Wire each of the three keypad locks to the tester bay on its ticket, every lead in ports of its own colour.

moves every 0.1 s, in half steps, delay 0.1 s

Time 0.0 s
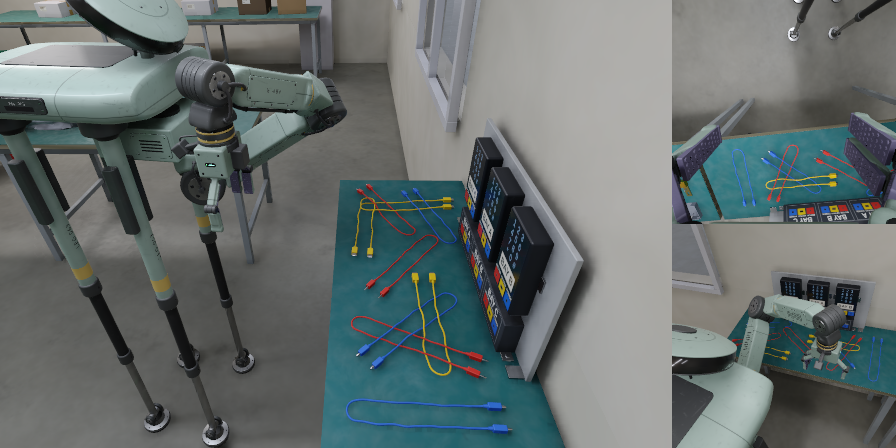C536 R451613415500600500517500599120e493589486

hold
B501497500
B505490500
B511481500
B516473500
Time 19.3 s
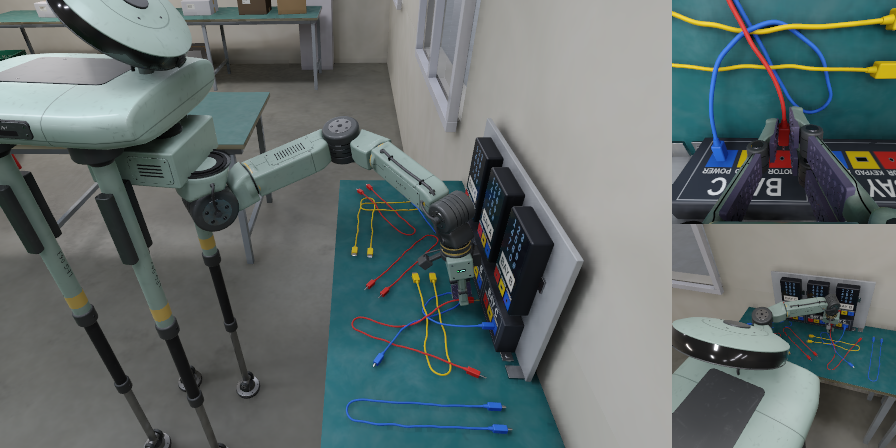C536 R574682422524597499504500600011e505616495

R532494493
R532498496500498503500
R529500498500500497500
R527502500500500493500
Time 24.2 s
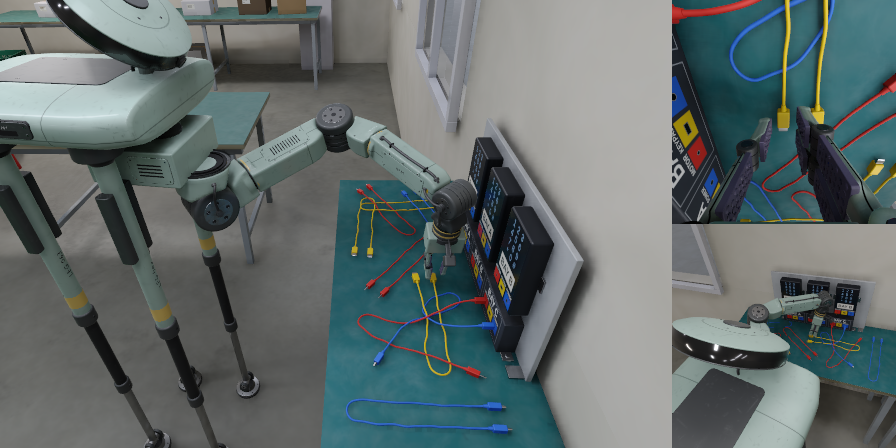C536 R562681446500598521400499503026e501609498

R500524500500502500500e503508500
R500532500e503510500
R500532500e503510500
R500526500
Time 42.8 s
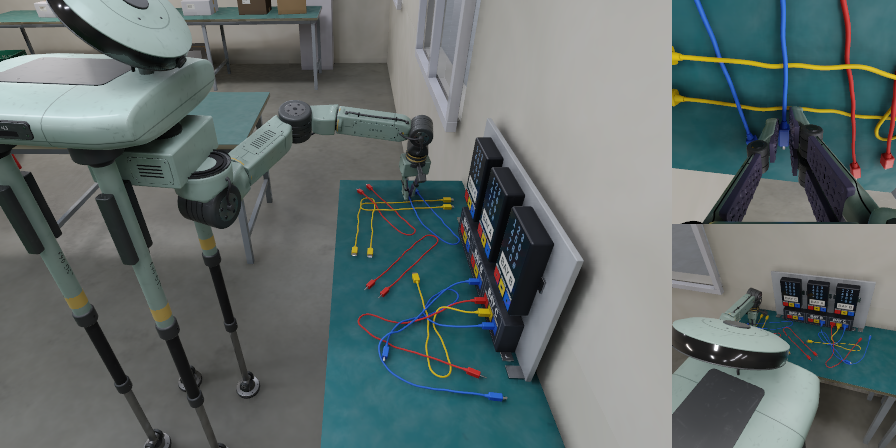C536 R560684539500597522400500499011e471616533

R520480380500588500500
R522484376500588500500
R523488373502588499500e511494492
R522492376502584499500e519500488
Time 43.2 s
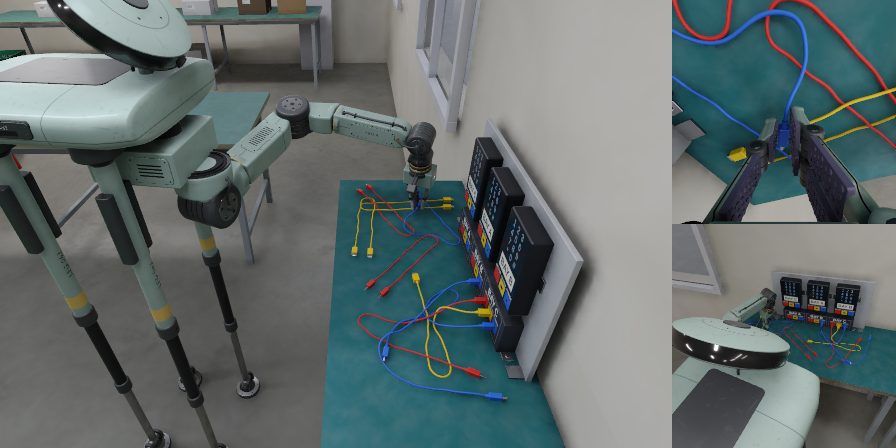C536 R565681514513597519419500558012e472614532

R524494375500584497500e522502486
R527498375499586498500e530510483
R527498380499586498500e531514482
R527502390499580498500e537524480
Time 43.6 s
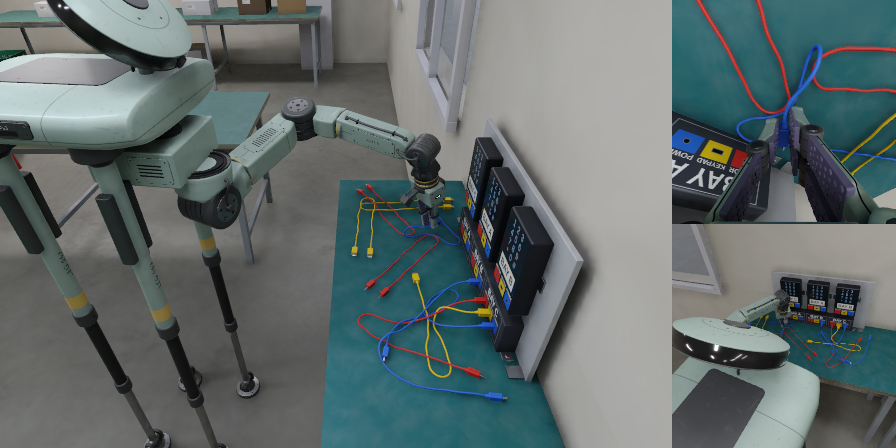C536 R570680489523597509466500594011e477615528

R527504405500572497500e534522479
R524508435500550497500e528516481
R518508461499526498500
R511506482
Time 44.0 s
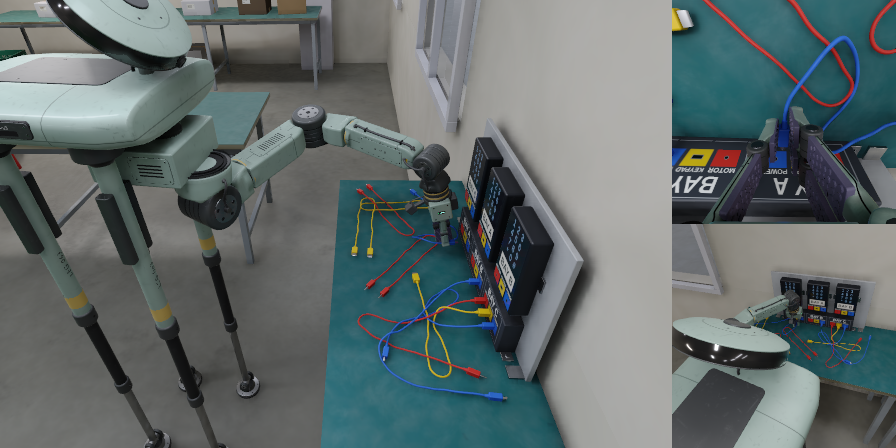C536 R574681474526597500502500600011e483618525

hold
R501500502
hold
R503500500
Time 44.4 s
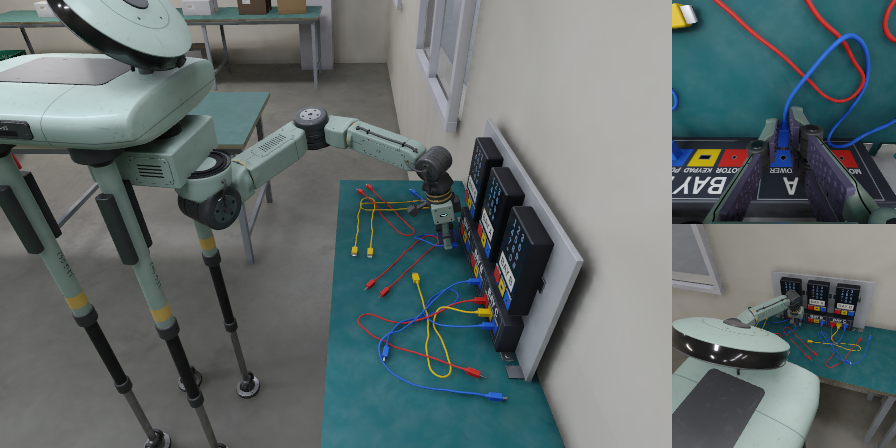C536 R575681473526597499504500600011e484619524

R512498499500496507500
R520498497501492512500
R523498498502492509500
R519500498
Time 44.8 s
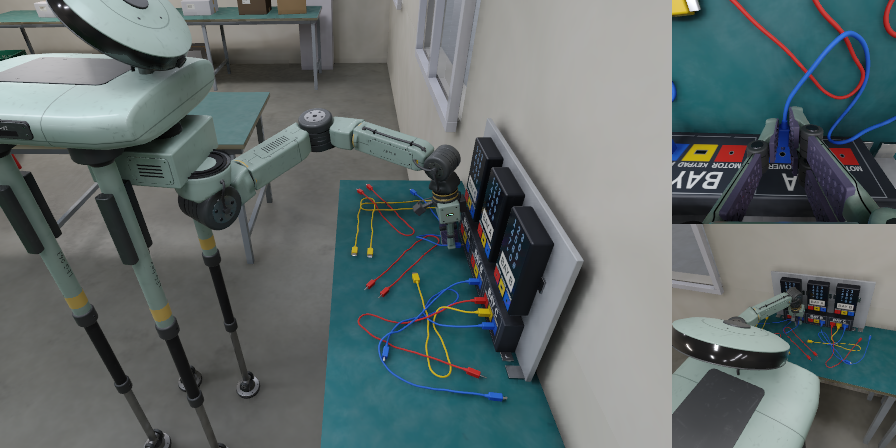C536 R579681473520598500500500600011e489620520

R517500500
R520500500499500498500
R524502499499500496500
R526502501500500493500
